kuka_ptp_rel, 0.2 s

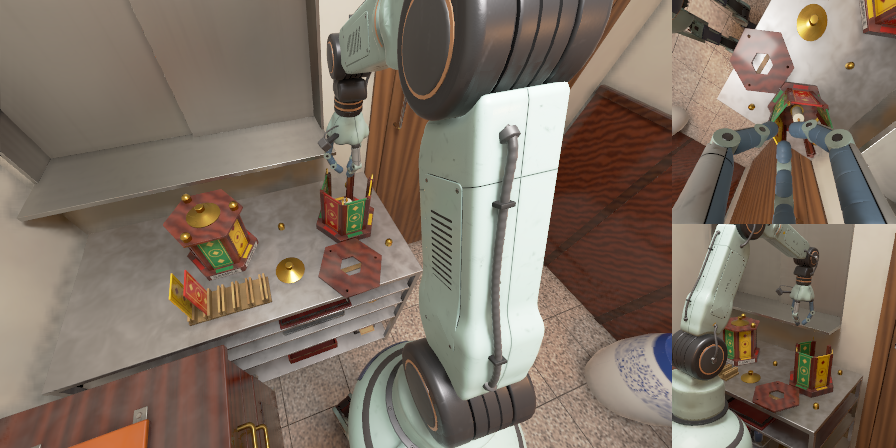R joints 19 17 94 2 66 -12, 456 -152 318, -4 2 -100, 99 -13 -4, 17, tips 0 -17 146, 13 8 146, -14 8 146. Torso joints 310. Base. Head -34 51. Camera 32 167 756, 52 -35 -78, -56 -83 0

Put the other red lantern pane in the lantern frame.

PTP_REL {A1 -5.12, A2 -1.68, A3 2.00, A4 -0.15, A5 -0.80, A6 -2.16}
GRIP(17.3)
SET_index({index_x 1.2, index_y 0.6, index_z 1.1})
